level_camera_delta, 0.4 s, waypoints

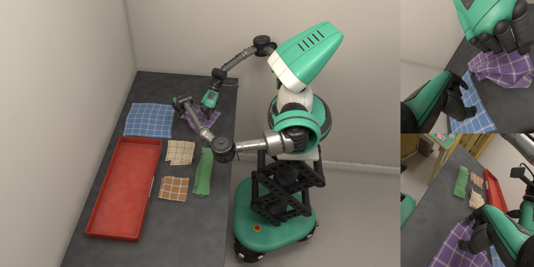R 52 1293 1325, -8 100 4, -39 0 -92, 29, tips 15 17 124, 15 77 126, 7 44 75, -10 40 66, -21 39 59. L -116 1276 1307, -32 95 0, -7 -2 -100, 28, tips 15 -17 124, 15 -77 126, 7 -43 74, -10 -40 66, -21 -39 60. Base. Camera 2229, 0 74 68, 100 0 0

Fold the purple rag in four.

R510501505502479501501t500500500i500499500m500500499r500500500l500499499 L497506530500505502499t500498500i500501500m500500500r500500499l500500500 B500500500
